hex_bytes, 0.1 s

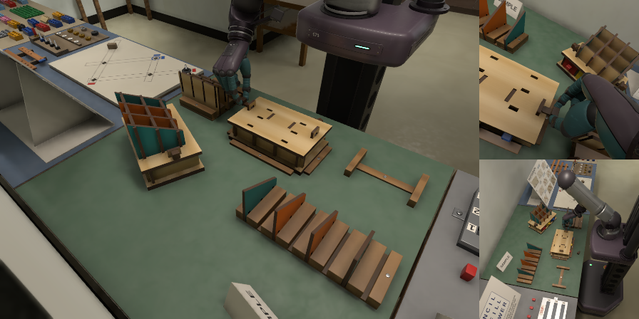R -4 419 663, 20 96 -19, -63 -2 -78, 4, tips 15 33 124, 16 58 126, 7 45 63, -10 42 56, -22 42 51. Base. Camera 1277, -2 69 72, 100 2 0

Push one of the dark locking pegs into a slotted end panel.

800800800800800800FFF800800800800800800800800800800800800800800800800800800
